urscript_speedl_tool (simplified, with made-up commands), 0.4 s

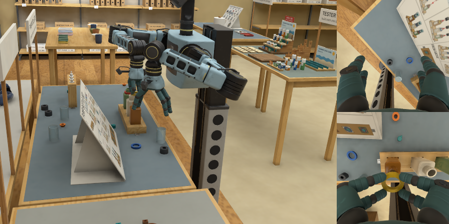R -125 556 1671, -2 100 0, -25 0 97, 21, tips 19 -19 109, 19 18 109, -19 19 109, -19 -19 109. L -37 499 1351, 0 100 0, -93 0 38, 112, tips 19 66 131, 19 -66 131, -19 -66 131, -19 66 131. Base. Camera 728, 2 35 94, 100 -5 0

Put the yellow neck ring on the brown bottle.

right: speedl(in_tool([-0.001, -0.002, 0.071, -0.01, 0.00, 0.00]), a=5)
right: rq_move(242)
right: set_thumb([0.000, 0.000, 0.000])
right: set_index([0.000, 0.000, 0.000])
right: set_middle([0.000, -0.001, -0.002])
right: set_ring([0.000, 0.004, -0.003])
left: speedl(in_tool([0.000, 0.000, 0.000, 0.00, 0.00, 0.00]), a=5)
left: rq_move(0)
left: set_thumb([0.000, 0.000, 0.000])
left: set_index([0.000, 0.000, 0.000])
left: set_middle([0.000, 0.000, 0.000])
left: set_ring([0.000, 0.000, 0.000])
set_base([0.000, 0.000, 0.000])
